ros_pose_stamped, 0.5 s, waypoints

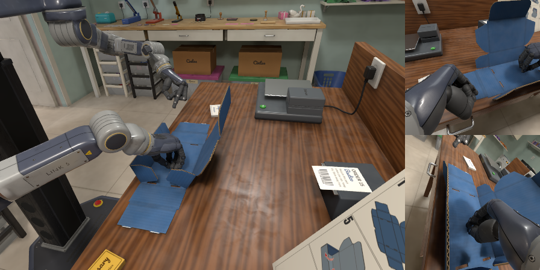R 471 -24 17, 7 13 -99, 46 88 15, 0, tips 15 44 123, 22 52 126, 4 49 124, -13 51 122, -27 53 109. L 409 224 82, 0 -57 -82, -100 0 0, 0, tips 21 -44 80, 17 -47 124, 6 -44 74, -10 -40 66, -22 -39 59. Base. Camera 707 -504 448, -22 81 -54, 97 23 -4
right_pose: {position: {x: 0.4713, y: -0.0243, z: 0.0169}, orientation: {x: 0.238, y: 0.968, z: 0.071, w: 0.018}}
right_gripper: {position: 0.0000}
right_thumb: {thumb_x: 0.0147, thumb_y: 0.0442, thumb_z: 0.1227}
right_index: {index_x: 0.0216, index_y: 0.0517, index_z: 0.1257}
right_middle: {middle_x: 0.0035, middle_y: 0.0490, middle_z: 0.1242}
right_ring: {ring_x: -0.0127, ring_y: 0.0510, ring_z: 0.1218}
right_little: {little_x: -0.0270, little_y: 0.0525, little_z: 0.1090}
left_pose: {position: {x: 0.4085, y: 0.2235, z: 0.0825}, orientation: {x: 0.675, y: -0.674, z: 0.214, w: 0.211}}
left_gripper: {position: 0.0000}
left_thumb: {thumb_x: 0.0211, thumb_y: -0.0442, thumb_z: 0.0801}
left_index: {index_x: 0.0173, index_y: -0.0474, index_z: 0.1244}
left_middle: {middle_x: 0.0061, middle_y: -0.0438, middle_z: 0.0741}
left_ring: {ring_x: -0.0102, ring_y: -0.0402, ring_z: 0.0664}
left_little: {little_x: -0.0222, little_y: -0.0391, little_z: 0.0593}
base: {forward: 0.0000, left: 0.0000, turn_left: 0.000}

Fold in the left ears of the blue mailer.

right_pose: {position: {x: 0.4714, y: -0.0245, z: 0.0022}, orientation: {x: 0.238, y: 0.969, z: 0.067, w: 0.016}}
right_thumb: {thumb_x: 0.0184, thumb_y: 0.0689, thumb_z: 0.1093}
right_index: {index_x: 0.0199, index_y: 0.0344, index_z: 0.1180}
right_middle: {middle_x: 0.0047, middle_y: 0.0417, middle_z: 0.1207}
right_ring: {ring_x: -0.0127, ring_y: 0.0517, ring_z: 0.1218}
right_little: {little_x: -0.0271, little_y: 0.0531, little_z: 0.1090}
left_pose: {position: {x: 0.4087, y: 0.2239, z: 0.0814}, orientation: {x: 0.674, y: -0.675, z: 0.214, w: 0.210}}
left_thumb: {thumb_x: 0.0211, thumb_y: -0.0443, thumb_z: 0.0801}
left_index: {index_x: 0.0168, index_y: -0.0484, index_z: 0.1248}
left_middle: {middle_x: 0.0061, middle_y: -0.0438, middle_z: 0.0740}
left_ring: {ring_x: -0.0102, ring_y: -0.0402, ring_z: 0.0663}
left_little: {little_x: -0.0222, little_y: -0.0392, little_z: 0.0592}
